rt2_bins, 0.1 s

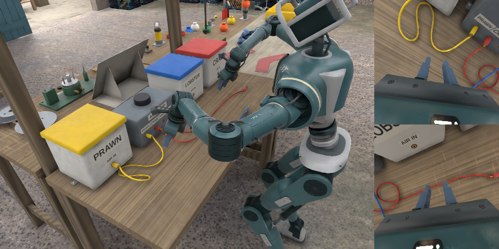R 461 -130 125, 42 -7 -90, -17 -99 0, 30. L 453 374 130, 36 11 -93, 31 -95 1, 30. Base. Camera -100 1033 816, 46 -67 -58, -85 -52 -7

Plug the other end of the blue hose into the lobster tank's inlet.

0 117 127 124 128 129 101 185 128 128 128 128 128 128 185 128 128 128
